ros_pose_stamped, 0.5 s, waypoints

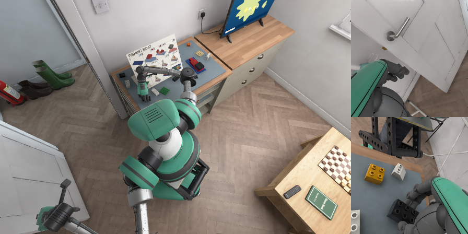R 447 -255 44, 0 0 -100, -68 73 0, 27, tips 15 26 124, 23 68 126, 6 68 125, -10 41 61, -21 40 55. L 245 500 265, 0 1 -100, -77 -64 0, 96, tips 15 12 123, 21 -106 124, 4 -106 125, -13 -107 122, -28 -104 102. Base. Camera -94 210 1054, 23 -40 -88, -82 -57 4
right_pose: {position: {x: 0.4472, y: -0.2552, z: 0.0442}, orientation: {x: -0.367, y: 0.930, z: 0.001, w: 0.000}}
right_gripper: {position: 0.0270}
right_thumb: {thumb_x: 0.0153, thumb_y: 0.0256, thumb_z: 0.1240}
right_index: {index_x: 0.0234, index_y: 0.0677, index_z: 0.1257}
right_middle: {middle_x: 0.0064, middle_y: 0.0676, middle_z: 0.1254}
right_ring: {ring_x: -0.0095, ring_y: 0.0406, ring_z: 0.0614}
right_little: {little_x: -0.0208, little_y: 0.0402, little_z: 0.0551}
left_pose: {position: {x: 0.2448, y: 0.5000, z: 0.2653}, orientation: {x: -0.905, y: 0.426, z: 0.002, w: 0.003}}
left_gripper: {position: 0.0960}
left_thumb: {thumb_x: 0.0151, thumb_y: 0.0120, thumb_z: 0.1231}
left_index: {index_x: 0.0211, index_y: -0.1057, index_z: 0.1242}
left_middle: {middle_x: 0.0040, middle_y: -0.1063, middle_z: 0.1253}
left_ring: {ring_x: -0.0125, ring_y: -0.1068, ring_z: 0.1216}
left_little: {little_x: -0.0281, little_y: -0.1044, little_z: 0.1022}
base: {forward: 0.0000, left: 0.0000, turn_left: 0.000}

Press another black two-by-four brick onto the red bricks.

right_pose: {position: {x: 0.4476, y: -0.2552, z: 0.0651}, orientation: {x: -0.366, y: 0.930, z: 0.000, w: 0.000}}
right_gripper: {position: 0.0124}
right_thumb: {thumb_x: 0.0161, thumb_y: 0.0377, thumb_z: 0.1213}
right_index: {index_x: 0.0226, index_y: 0.0611, index_z: 0.1243}
right_middle: {middle_x: 0.0062, middle_y: 0.0609, middle_z: 0.1234}
right_ring: {ring_x: -0.0100, ring_y: 0.0406, ring_z: 0.0581}
right_little: {little_x: -0.0209, little_y: 0.0405, little_z: 0.0528}
left_pose: {position: {x: 0.2446, y: 0.4999, z: 0.2653}, orientation: {x: -0.905, y: 0.426, z: 0.002, w: 0.003}}
base: {forward: -0.0002, left: -0.0002, turn_left: 0.000}
